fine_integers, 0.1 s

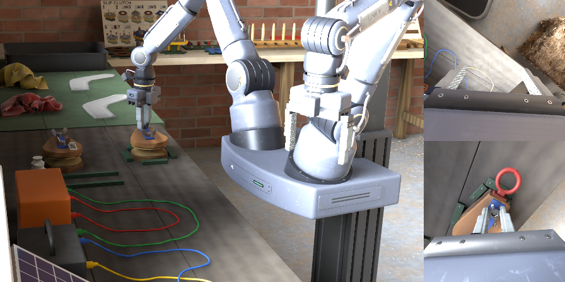R 230 -577 81, 0 0 -100, -91 -41 0, 20. L 259 400 287, 0 0 -100, -39 92 0, 110. Base. Camera 1042 1470 695, -44 -85 -29, -89 45 3
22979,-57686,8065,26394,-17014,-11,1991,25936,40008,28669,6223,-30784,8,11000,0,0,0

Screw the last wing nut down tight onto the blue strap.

22940,-57744,8093,26094,-17473,-26,16,25921,40034,28666,6222,-30778,29,11000,-5,3,-1
